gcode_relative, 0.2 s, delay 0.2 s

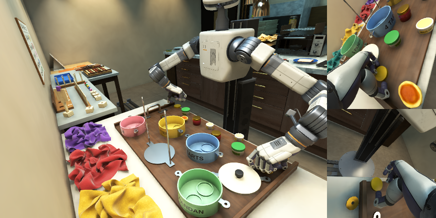R 345 -40 40, 0 0 -100, -94 34 0, 33, tips 15 14 109, 16 79 110, 6 44 74, -10 40 66, -22 39 59. L 319 575 10, 0 0 -100, -87 49 0, 32, tips 15 -14 108, 16 -79 109, 6 -44 74, -10 -41 66, -22 -39 60. Base. Camera 768 867 488, -31 -85 -43, -92 38 -10

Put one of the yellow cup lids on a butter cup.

T1 G91 G1 X-0.3 Y0.1 Z-4.2 A0.0 B0.0 C0.0 S32.6
T2 G91 G1 X0.0 Y0.0 Z0.0 A0.0 B0.0 C0.0 S30.5
T2 M100 (thumb) 0.5 -2.4 -1.1
T2 M100 (index) 0.9 2.5 -1.1
